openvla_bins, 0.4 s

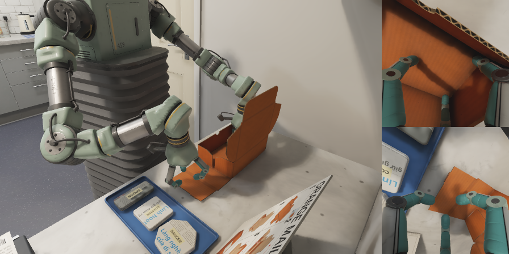R -13 157 711, 13 80 59, 68 -50 54, 44, tips 0 -30 133, 26 15 133, -26 15 133. L 203 74 927, 1 88 48, -27 -46 85, 117, tips 0 66 147, 58 -33 147, -58 -33 147. Base. Camera 538, -1 -87 -49

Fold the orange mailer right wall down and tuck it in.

132 146 142 152 138 109 78 128 128 128 128 128 128 128 128 128 128 128 128 128 128 128 207 128 128 128 128 127 127 128 128 128 128 128 128
